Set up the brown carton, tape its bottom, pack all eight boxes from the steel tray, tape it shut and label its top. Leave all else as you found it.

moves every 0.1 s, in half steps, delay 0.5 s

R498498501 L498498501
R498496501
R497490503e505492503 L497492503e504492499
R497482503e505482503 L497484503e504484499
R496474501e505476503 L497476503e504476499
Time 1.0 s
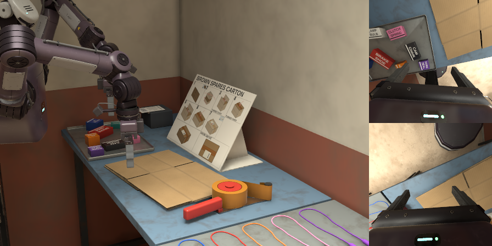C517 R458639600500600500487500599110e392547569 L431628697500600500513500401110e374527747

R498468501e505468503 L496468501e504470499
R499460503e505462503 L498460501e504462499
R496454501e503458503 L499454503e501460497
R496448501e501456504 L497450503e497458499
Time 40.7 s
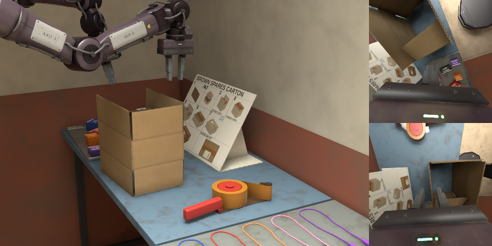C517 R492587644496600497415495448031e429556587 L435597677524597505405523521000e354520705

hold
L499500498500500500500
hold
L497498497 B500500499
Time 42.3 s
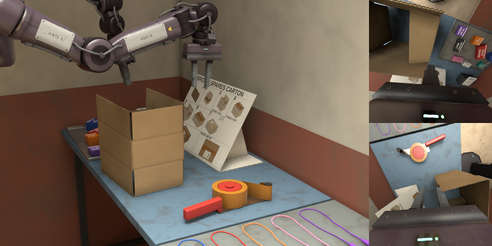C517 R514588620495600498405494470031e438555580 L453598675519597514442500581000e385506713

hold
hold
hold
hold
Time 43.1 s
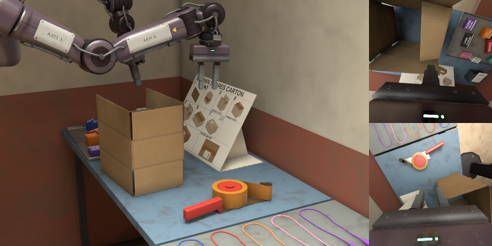C517 R517587612495600498403495475031e440555576 L460598671520597513447500585000e399506713

R503504495496502480500 L503500497500502500540
R513500494493504464500 L501500496500502500540
R523490495491506451500 L497498497500500500540
R539472502493506444500 L497498497499500498540
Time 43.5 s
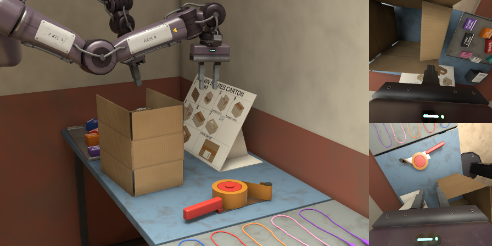C517 R517587612495600498403495475031e440555576 L460597671520597513447500585000e399506713

R557450509496504440500 L497498497501500497540
R573428519498500442500 L497498499502500499540
R582412528499498444500 L500500500500500500540
R582402535501496451500 L500500500500500500540
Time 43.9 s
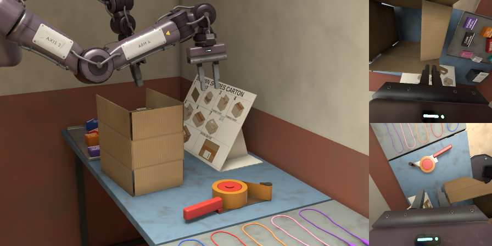C517 R520587612515599494403513478029e438561572 L460598671520597512448500585014e399506713

R574398541503494457500 L497498499500500500532
R558398549506490452500
R541402556506484448500e508478512
R523410564508478447500e501494510
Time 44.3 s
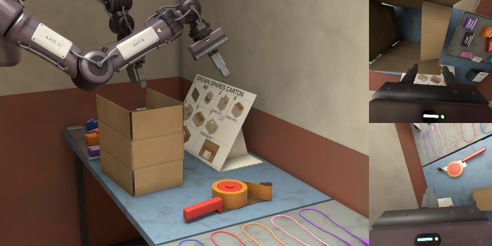C517 R534575615556582490418553478000e439563565 L460597671521597513448500585071e399506713

R509416573510472446500
R495428583509464451500
R479442591509456457500
R461468594506450467500
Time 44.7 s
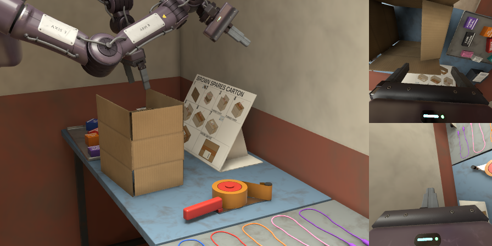C517 R550553625582557495444579476000e445553567 L460598671521597513448500585110e399506713

R447494590503444478500
R434532578500440494500
R426564557495440510500
R425592528490446526500
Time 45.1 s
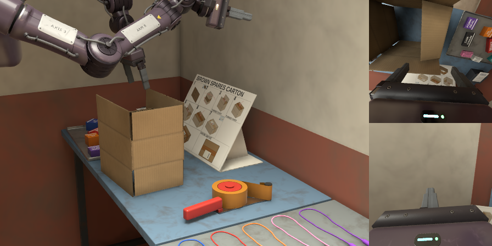C517 R551536643596522519483595474000e445553567 L460597671521597513448500585110e399506713

R427608500485454538500
R430616478481464546500
R434616458480472550500
R437612442480480555500
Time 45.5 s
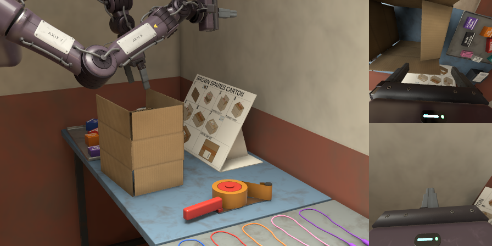C517 R539539662581511558506596473000e441560563 L460597671521597513448500585110e399506713

R438606430478486555500
R442592416478492551500
R444582404480496544500
R444572398483500539500e502498460
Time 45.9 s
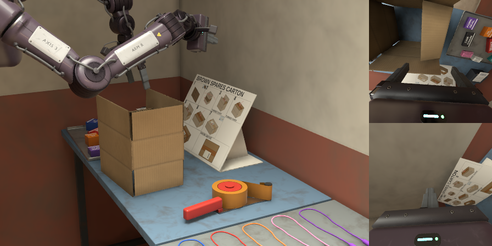C517 R524562662553538576488592462000e438565558 L460597671521597513448500585110e399506713

R445566394483502539500e511484436
R442560390480504544500e520466424
R442554390478508549500e524450425
R442546403475512554500e535424432
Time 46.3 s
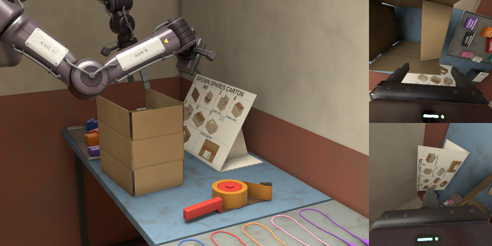C517 R511583646526564572459575448000e438566553 L460597671521597513448500585110e399506713

R445538419474516557500e543406451 L498500501
R456524443474518550500e541410483
R469512468479516540500e538428513
R481504487486510528500e527450525
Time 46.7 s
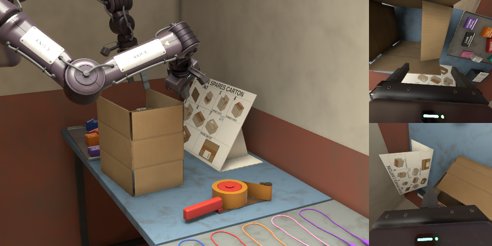C517 R499598624506578563438552441000e439564539 L460597670521597513448500585110e399506713

R488500495491506518500e517470526
Re510484520
R494498500499502503500
hold
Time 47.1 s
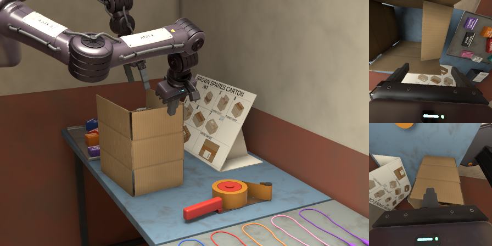C517 R489605609480585549418513444000e446548527 L460597670521597513448500585110e399506713

hold
hold
hold
R496500501 L497498503
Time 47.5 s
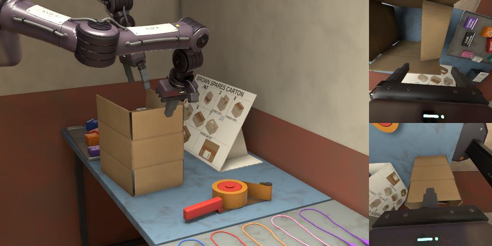C517 R487606608472585545415500448000e449540530 L460598671521597513448500585110e399506713

R497500503 L497498503
hold
hold
hold
R496498501 L490530495496500508500
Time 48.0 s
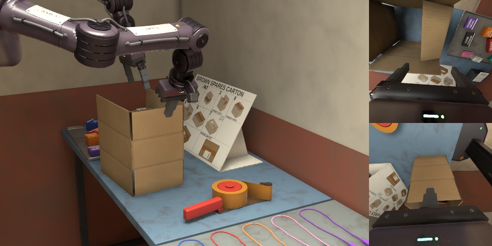C517 R487606608473585545414500448000e449540530 L460598671521597513448500585110e399506713

L481562492490500516500
R497498503e506486506 L475584489488500521500
R496502506500498500500e507482508 L473592488486500521500
R488522516e507492517 L475590487487500519500
R477542533e505500522 L481578492492500513500
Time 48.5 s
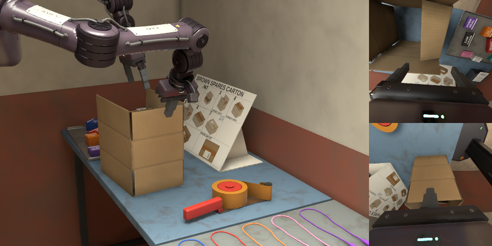C517 R487606609472585545415500448000e449540530 L460597671521597513448500585110e399506713

R471542541e507504527 L491560490496500506500
R471532541e502510527 L501542489
R469518541 L502520493
R469512541
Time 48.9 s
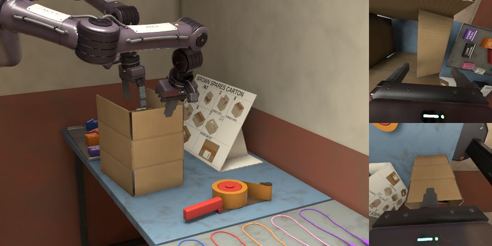C517 R487606609472585545415500448000e450538530 L456615669506600504448500585110e402515712

R470516543 L499498498
R469526541
R475538533
R480542523
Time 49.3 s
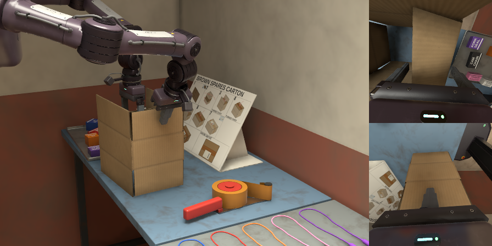C517 R482615618472585545415500447000e451540534 L454629666500600500448500585110e405523708

R487528512 L498494501
L496488506
R492510502 L499464503
L503444497
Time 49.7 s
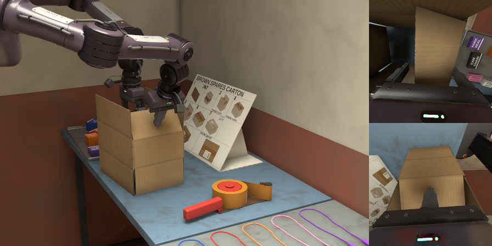C517 R477619626473585545415500448000e450543538 L454630667500600501448499585110e405523708

L525440479
L551446463
L559462450
L557484448
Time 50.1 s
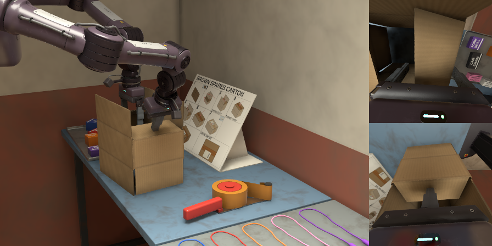C517 R475624629473585545415501448000e450545541 L454629667500600500448500585110e404523709

L539520458
L522548470e531528452
L510554484e520528464
R495506497 L503544491
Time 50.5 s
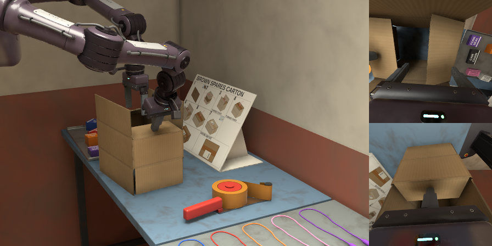C517 R475624629472585545415501447000e450545541 L460617663501600500448500585110e407518706

L499526496
hold
hold
hold
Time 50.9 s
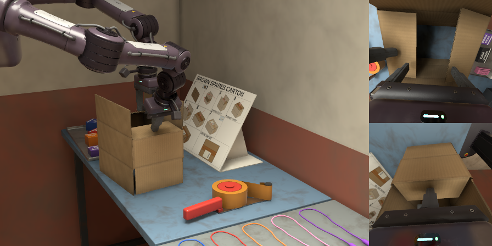C517 R475624629472584546415501447000e450546541 L469621654500600500448500585110e415520694

R499484471
R502468441499498498500
R500454414501498496500
R489450405503498491500
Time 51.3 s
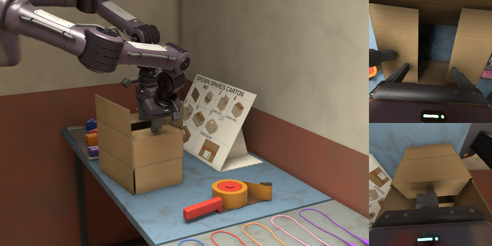C517 R475625629472585545415500447000e450546541 L470627653500600500448500585110e416523692

R468458420508502481500
R448468443512506471500
R436474457512510465500
R426472471511512457500e424474398
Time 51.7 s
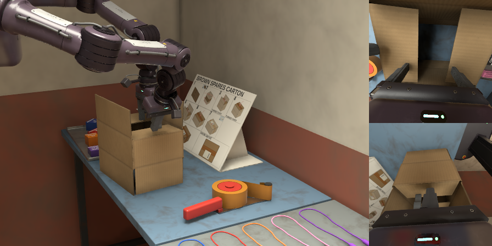C517 R475620621473585545415501447000e449544535 L470627653500600500448500585110e416523692

R420474492509512451500
R422482538499514452500
R433490574488514456500
R448492586485514461500
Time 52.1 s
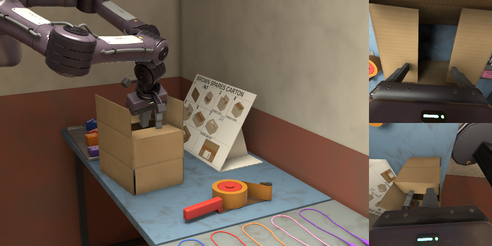C517 R467612604490586551416519450000e439541509 L470627652500600500448500585110e416523692

R455494582487512464500
R463496575486510469500
R478492570488510470500e490616646
R504494564493508479500e475588605
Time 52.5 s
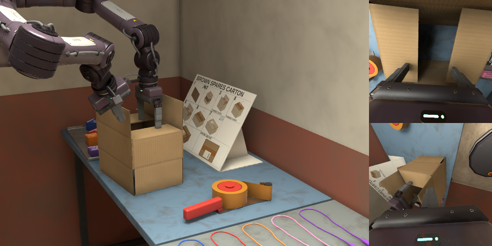C517 R451607607525582552424550459000e427539494 L470626652501600500447500585110e416524692

R535504550495504491500e510510551
R555514541e548452525
R562526537500500500500
R557542534
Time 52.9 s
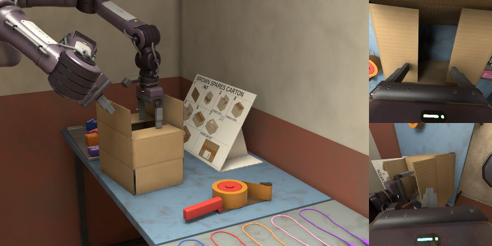C517 R443606624550577540435564459000e438557520 L470627652500600500447500585110e416524692

R547558529
R534562521 L497484503503500497500
R520560510 L500452506508498491500
R509544503 L502418512512496484500
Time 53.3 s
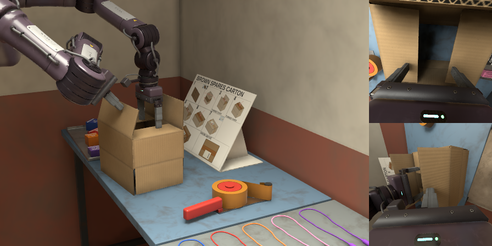C517 R450608635556574537438567459000e439563535 L470626653501600500447500585110e416523692

R504522499 L503390516515496476500
L519394526514498479500
L548424539510498484500
L563466545503498497500e509484482
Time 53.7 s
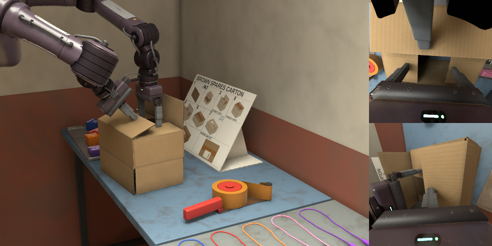C517 R460619641556574537438567459000e446553539 L470624653503600502447500585110e416523692

R501506497 L556502539493500511500e518502471
L531522519486500521500
L494530496481500527500
L460530475484500522500
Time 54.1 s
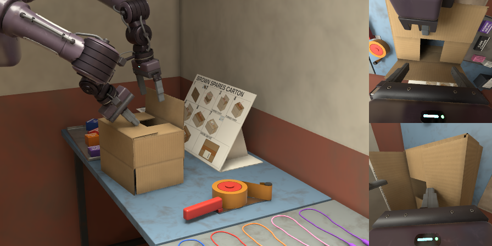C517 R460623642556574537438567459000e447552540 L474603658518598511445500584110e412511698

L439534461e495508510
Re503496503 L434544456494502502500e488506523
L439556459
L447566466
